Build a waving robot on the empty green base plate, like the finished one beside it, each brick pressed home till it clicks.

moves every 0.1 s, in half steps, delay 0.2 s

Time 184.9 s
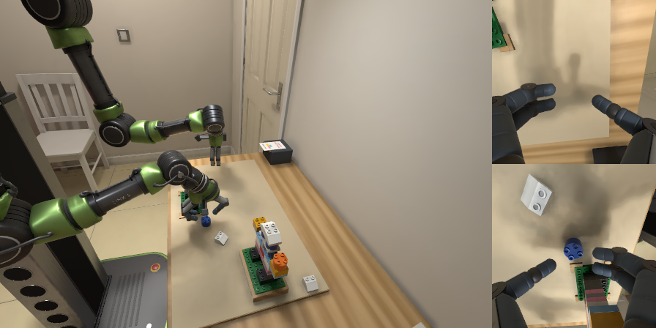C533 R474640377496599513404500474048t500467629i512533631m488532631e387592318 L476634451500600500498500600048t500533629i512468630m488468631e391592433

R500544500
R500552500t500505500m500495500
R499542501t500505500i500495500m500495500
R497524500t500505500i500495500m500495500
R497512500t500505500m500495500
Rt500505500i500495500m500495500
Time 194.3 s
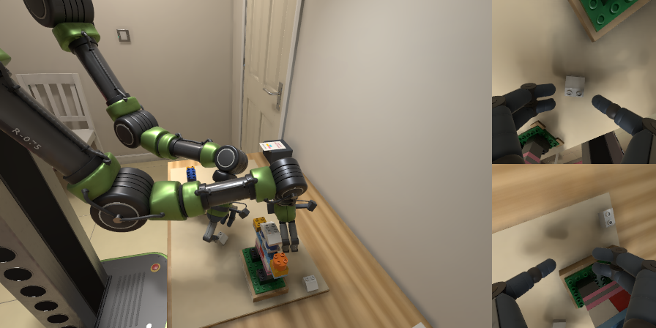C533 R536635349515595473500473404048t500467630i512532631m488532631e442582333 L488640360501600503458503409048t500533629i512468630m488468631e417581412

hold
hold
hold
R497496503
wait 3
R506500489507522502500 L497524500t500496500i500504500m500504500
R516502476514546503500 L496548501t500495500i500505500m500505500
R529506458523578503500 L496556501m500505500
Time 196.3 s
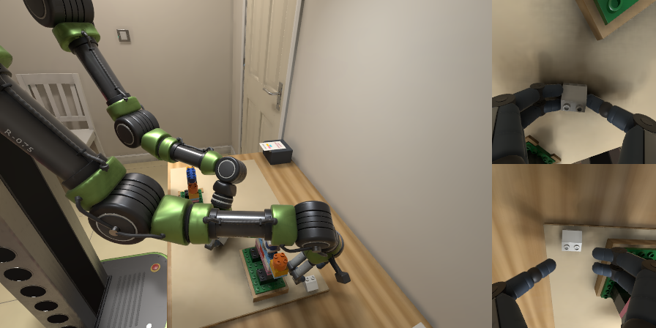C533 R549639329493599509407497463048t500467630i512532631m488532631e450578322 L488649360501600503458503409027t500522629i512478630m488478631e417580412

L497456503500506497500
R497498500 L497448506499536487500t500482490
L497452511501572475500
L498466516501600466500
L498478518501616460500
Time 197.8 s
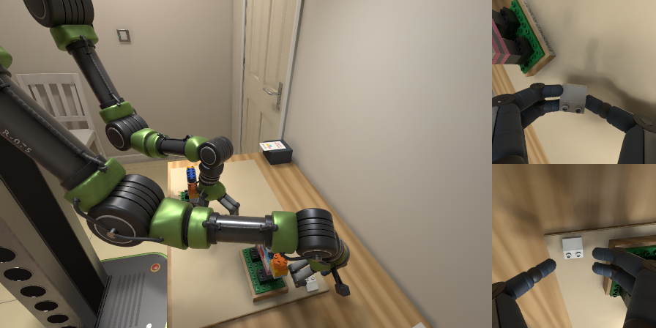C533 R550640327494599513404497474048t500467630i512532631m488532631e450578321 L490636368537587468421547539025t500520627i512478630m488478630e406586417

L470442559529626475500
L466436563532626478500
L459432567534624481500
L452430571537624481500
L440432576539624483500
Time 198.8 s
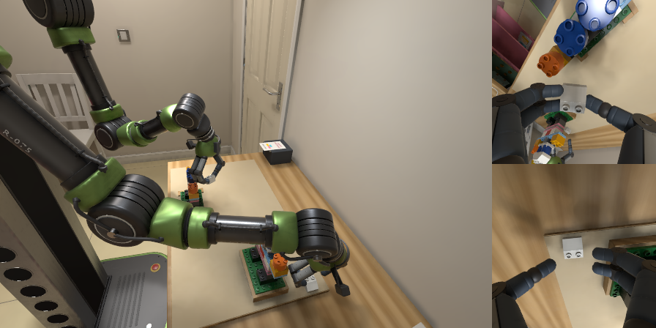C533 R550640327494599513404497474048t500467630i512532631m488532631e450578321 L475614392501596472563521574025t500520627i512478630m488478630e390592426

L431500552528570501500
L458516532
L481518515
hold
L496506501
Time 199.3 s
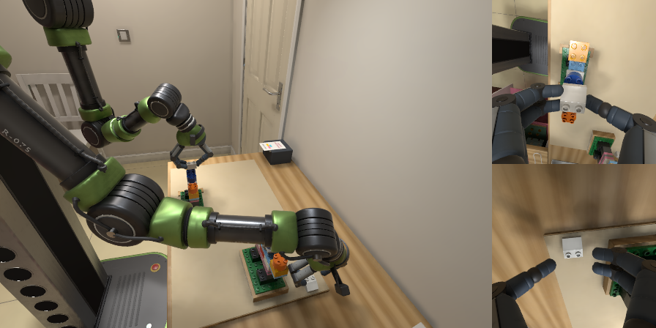C533 R549640327494599513404497474048t500467630i512532631m488532631e450578321 L459611406493600498596508527025t500520627i512478630m488478630e375593433

hold
hold
hold
L499504501
L499510501500502497500
L499512501
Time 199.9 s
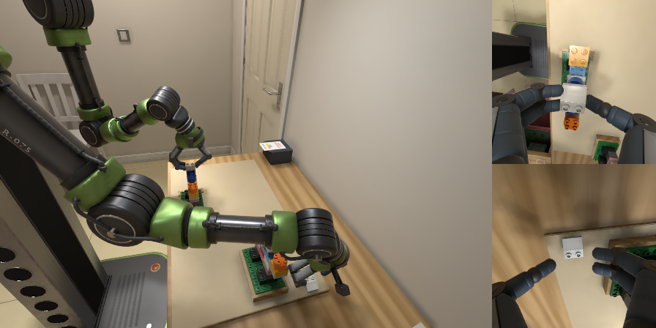C533 R550640327494599513404497474048t500467630i512532631m488532631e450578321 L458613406493600498596508526025t500520627i512478630m488478630e374593433

L497514500
L499516499500500500500
L497520500500500503500
L499522499498500504500
L499526499497500506500
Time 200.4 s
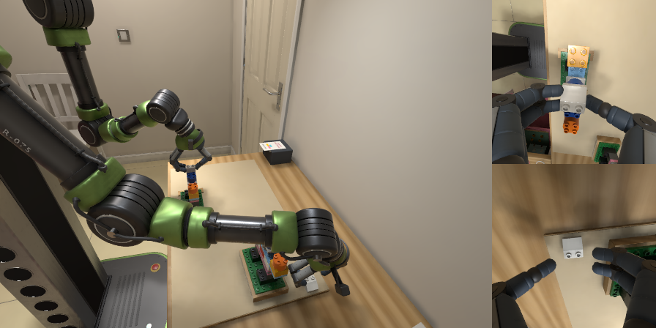C533 R550640327494599513404497474048t500467630i512532631m488532631e450578321 L459615406494600498597507525025t500520627i512478630m488478630e373593434

L499522499498500504500
Lt500481489m500517493
L497510500501500501500
L497502500
hold
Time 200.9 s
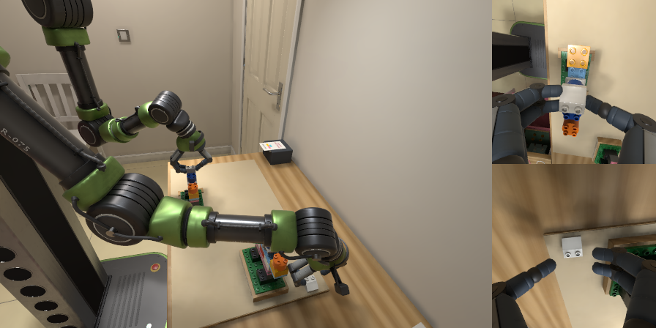C533 R549640327494599513404497474048t500467630i512532631m488532631e450578321 L459616406492600497596508525025t500519626i512478629m488478629e373593433

L497502500501500499500
hold
L497502500
L497502500500500500500
hold
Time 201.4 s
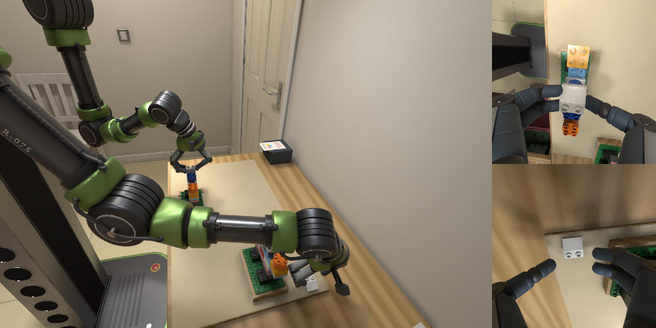C533 R550640327494599513404497474048t500467630i512532631m488532631e450578321 L459616406492600498596508525025t500520627i512478629m488478630e373593434

R499502501t500504500i500496500m500496500 Lt500486492i500513495m500513495
R499522501t500505500i500495500m500495500 L497500500t500495498i500505499m500505499
R500544500t500505500i500495500m500495500 L500498500t500501500i500499500m500500501
R500550500t500505500i500495500m500495500 L500496500t500502500i500498500m500498500
R499542499t500505500i500495500m500495500 L500492500t500503500i500497500m500497500
R497524500t500505500i500495500m500495500 L499474501t500503500i500497500m500496500
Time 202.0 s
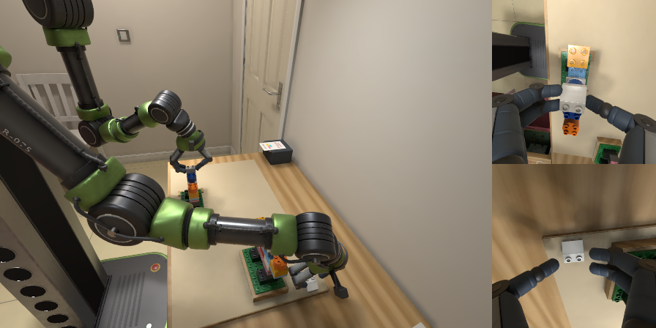C533 R550645327493599513404497474037t500473630i512527631m488527631e451577321 L459615406492600498596508525029t500522627i512476630m488476631e373593433

R497512500t500505500i500495500m500495500 L497454506t500510501i500492501m500492500
Rt500505500i500495500m500495500 L492448532500502497500t500509502i500494501
Rt500504498i500497499m500497499 L490458565502502496500
Rt500512493i500491496m500491496 L488482592502502496500
Rt500520486i500485492m500485492 L488504606502502493500
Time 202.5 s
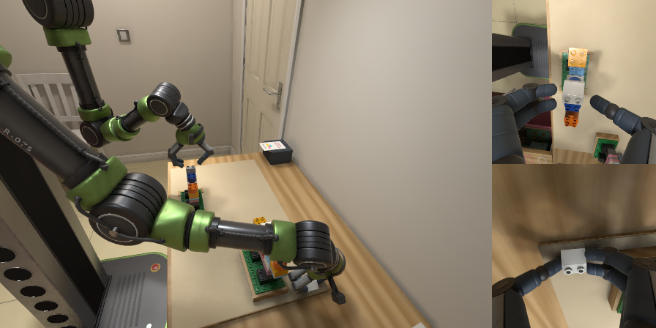C533 R550648327494599513404497474028t500477630i512522631m488522631e451577321 L458609409493600498597507525046t500532629i512469631m488468631e374593433

R499498501t500521486i500484492m500484492 L490522612503500492500
R497490500i500483492m500483492 L490530609503500492500
R497472500 L491528592503498492500
R496454504499494499500t500519489 L491524572503498492500
R482442528492462500500 L493516545
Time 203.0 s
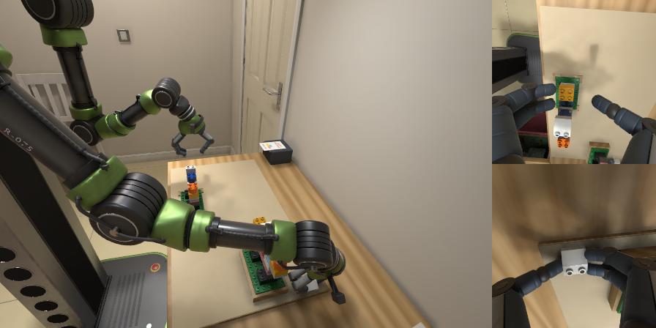C533 R550647327494599513404497474025t500480627i512522630m488522630e451577321 L457612430497600499597503524047t500532629i512469631m488468631e364593434

R465438553483426500500
R453448572476394498500
R447460578475380497500
R447472578475372494500
R447478575476370492500
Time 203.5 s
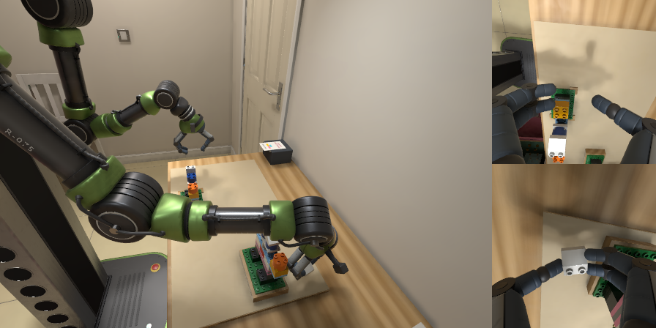C533 R544637335492600498425493434025t500480627i512522630m488522630e448579325 L457614435500600500597500525047t500532629i512469631m488468631e360592433

R446484571478370491500
R446488568478370491500
R446492565478370488500
R449494562479370487500
R446498560479370484500m500482491
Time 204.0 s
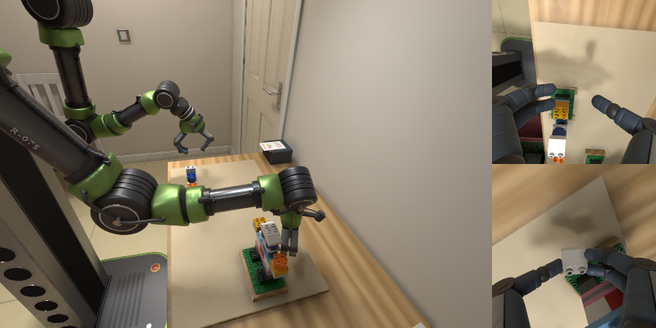C533 R534634349508598481500481402025t500480627i512522630m488522630e444581331 L457614435500600500597500525047t500532629i512469631m488468631e360592433

R446498557481370483500
R445500555482370481500
R445498552481370480500
R444500551481372480500
R442498550479372478500
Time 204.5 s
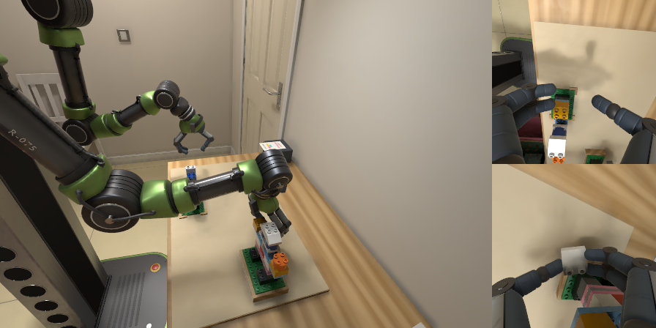C533 R525634360536592487571464439025t500480627i512522630m488522630e434586334 L456614435500600500597500525047t500532629i512469631m488468631e360592433

R441498548481372477500
R438494545478370477500
R438490542476370478500t500518490i500483491
R435486542474370481500
R434482541472372485500
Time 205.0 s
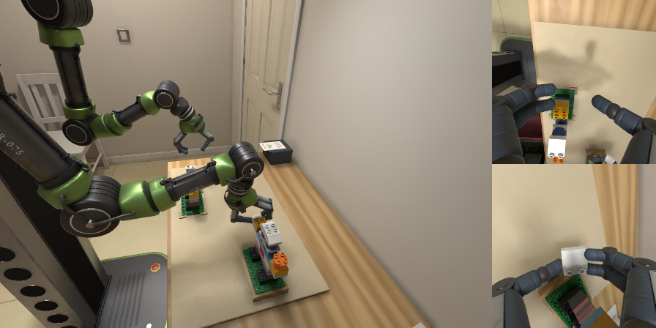C533 R514633369551585513584448517025t500480627i512522630m488522630e421590334 L457614435500600500597500525047t500532629i512469631m488468631e360592433

R431478538469372491500
R430472537468372495500
R428466535465372498500
R426464535466372499500
R424460536465372501500
